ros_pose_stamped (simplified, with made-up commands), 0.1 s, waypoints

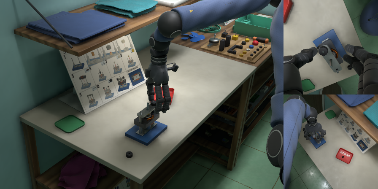R 458 -618 136, 1 0 -100, -32 95 0, 72, tips 0 -48 177, 15 47 178, -15 46 178. Base. Camera 592 629 904, -5 -86 -50, -100 4 3
pose: {position: {x: 0.4584, y: -0.6184, z: 0.1358}, orientation: {x: -0.160, y: 0.987, z: 0.000, w: 0.004}}
gripper: {position: 0.0720}
thumb: {thumb_x: 0.0000, thumb_y: -0.0478, thumb_z: 0.1766}
index: {index_x: 0.0152, index_y: 0.0468, index_z: 0.1778}
middle: {middle_x: -0.0152, middle_y: 0.0464, middle_z: 0.1781}
base: {forward: 0.0000, left: 0.0000, turn_left: 0.000}

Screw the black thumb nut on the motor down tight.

pose: {position: {x: 0.4480, y: -0.6155, z: 0.1349}, orientation: {x: -0.160, y: 0.987, z: 0.002, w: 0.003}}
gripper: {position: 0.0710}
thumb: {thumb_x: 0.0000, thumb_y: -0.0476, thumb_z: 0.1762}
index: {index_x: 0.0152, index_y: 0.0470, index_z: 0.1780}
middle: {middle_x: -0.0152, middle_y: 0.0465, middle_z: 0.1774}
base: {forward: -0.0001, left: -0.0001, turn_left: 0.000}
